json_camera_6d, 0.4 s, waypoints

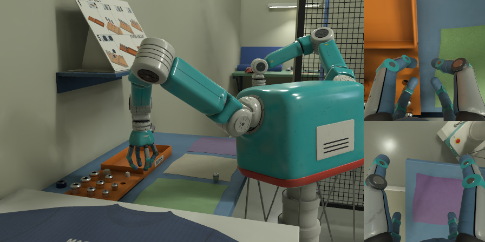R 349 -37 1738, 1 98 22, -83 13 -54, 126, tips 0 -73 123, 72 0 123, 0 72 123, -72 0 123. L -132 150 1275, 1 98 22, 89 -11 44, 34, tips 0 24 123, 24 0 123, 0 -24 123, -24 0 123. Base. Camera 488, -1 -98 -22
{"right": {"position": [0.349, -0.037, 1.738], "rotation": [0.556, 0.175, -0.813, -0.831, 0.128, -0.541], "gripper": 0.126, "thumb": [0.000, -0.073, 0.123], "index": [0.072, 0.000, 0.123], "middle": [0.000, 0.072, 0.123], "ring": [-0.072, 0.000, 0.123]}, "left": {"position": [-0.132, 0.150, 1.275], "rotation": [-0.452, -0.192, 0.871, 0.892, -0.109, 0.439], "gripper": 0.034, "thumb": [0.000, 0.024, 0.123], "index": [0.024, 0.000, 0.123], "middle": [0.000, -0.024, 0.123], "ring": [-0.024, 0.000, 0.123]}, "base": [0.000, 0.000, 0.000]}

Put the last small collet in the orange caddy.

{"right": {"position": [0.349, -0.037, 1.738], "rotation": [0.555, 0.176, -0.813, -0.832, 0.128, -0.540], "gripper": 0.126, "thumb": [0.000, -0.073, 0.123], "index": [0.072, 0.000, 0.123], "middle": [0.000, 0.072, 0.123], "ring": [-0.072, 0.000, 0.123]}, "left": {"position": [-0.031, 0.120, 1.399], "rotation": [-0.452, -0.194, 0.871, 0.892, -0.112, 0.438], "gripper": 0.035, "thumb": [0.000, 0.024, 0.123], "index": [0.023, 0.000, 0.123], "middle": [0.000, -0.024, 0.123], "ring": [-0.024, 0.000, 0.123]}, "base": [0.000, 0.000, 0.000]}
